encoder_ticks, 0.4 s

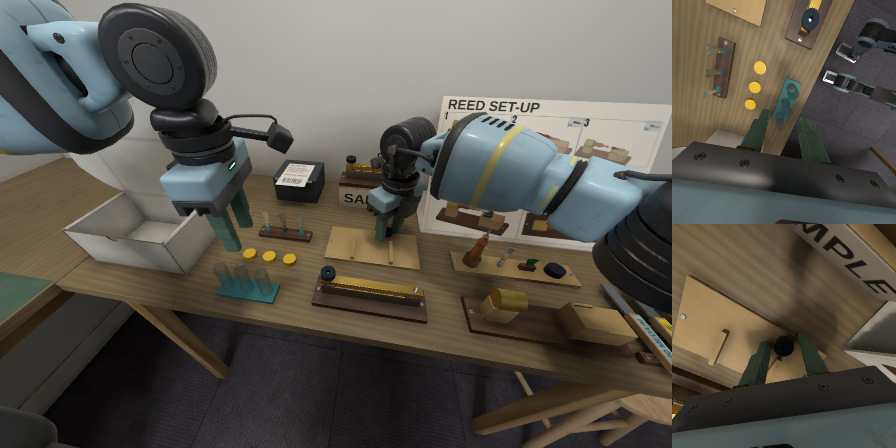R joints 131 9 -95 63 -84 89 9, 629 -45 24, 0 0 -100, 70 -71 0, 40. L joints 152 46 -95 113 112 -95 -15, 459 196 148, -1 -1 -100, -99 -12 1, 40. Torso joints 253. Base. Camera 242 13 380, 74 12 -67, 16 -99 0
3541,2152,971,2764,1092,3055,2152,40,3775,2571,970,3338,3325,967,1875,40,253,0,0,2048

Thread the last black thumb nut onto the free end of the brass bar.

3541,2152,971,2764,1092,3055,2152,0,3775,2571,970,3338,3325,967,1875,40,253,0,0,2048
